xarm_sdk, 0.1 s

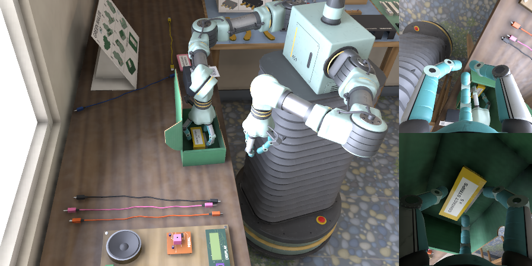R 500 57 837, 0 0 -100, -98 18 0, 70, tips 0 -44 147, 37 22 146, -37 22 146. L 406 290 969, 0 0 -100, 76 64 0, 17, tips 0 17 147, 14 -8 147, -14 -8 146. Base. Camera 877 1084 1892, -25 -68 -69, -95 31 3
right.set_servo_cartesian([499.6, 56.9, 837.1, 180.0, 0.0, -100.1])
right.set_gripper_position(422)
right.move_thumb(0.0, -43.6, 146.8)
right.move_index(37.1, 21.7, 146.3)
right.move_middle(-37.3, 21.7, 146.4)
left.set_servo_cartesian([405.6, 290.4, 969.3, 180.0, 0.2, 130.1])
left.set_gripper_position(99)
left.move_thumb(0.0, 16.6, 147.0)
left.move_index(14.1, -8.4, 146.8)
left.move_middle(-13.9, -7.6, 146.4)
base.move(0.0, 0.0, 0.0)

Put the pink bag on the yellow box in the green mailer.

right.set_servo_cartesian([498.7, 56.4, 878.8, 180.0, 0.0, -100.3])
right.set_gripper_position(424)
right.move_thumb(0.0, -43.9, 146.4)
right.move_index(37.1, 21.5, 146.4)
right.move_middle(-36.9, 21.4, 146.5)
left.set_servo_cartesian([406.1, 292.9, 969.7, 180.0, 0.2, 130.1])
left.set_gripper_position(100)
left.move_thumb(0.0, 16.4, 146.9)
left.move_index(14.4, -7.5, 146.9)
left.move_middle(-14.1, -7.8, 146.5)
base.move(0.1, 0.0, 0.0)
